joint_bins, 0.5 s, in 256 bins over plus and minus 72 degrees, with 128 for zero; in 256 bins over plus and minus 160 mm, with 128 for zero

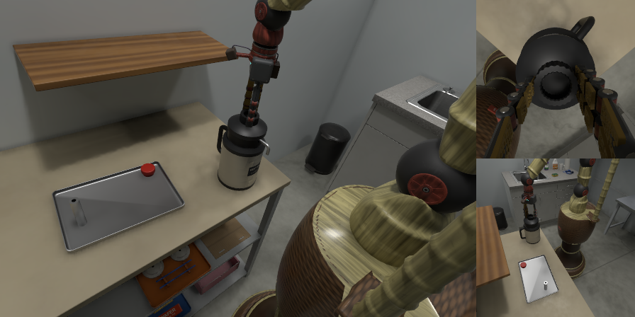R joints 0 0 26 110 0 43 133, 489 1 1044, 1 -1 -100, 73 -68 1, 54. Torso joints 255. Base. Camera 37 513 1454, 51 -56 -65, -64 -76 16

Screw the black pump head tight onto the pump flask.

128 128 128 128 128 128 129 131 128 128 128 128
